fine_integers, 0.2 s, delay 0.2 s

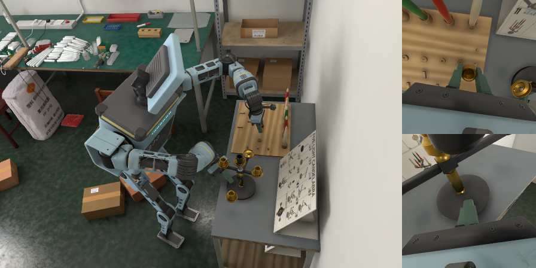R 462 48 32, 81 -24 -54, -29 -96 -1, 0. L 501 349 146, 19 4 -98, 19 -98 0, 29. Base. Camera 950 -772 1445, -41 54 -73, 86 49 -12
46226,4755,3166,26169,-3895,14331,0,50080,34910,14562,-30954,-2955,-3029,2876,0,0,0

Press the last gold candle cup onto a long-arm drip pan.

46409,4515,1794,26411,-3843,13853,0,50268,25339,16203,-31066,-2365,-2966,1476,1,0,0
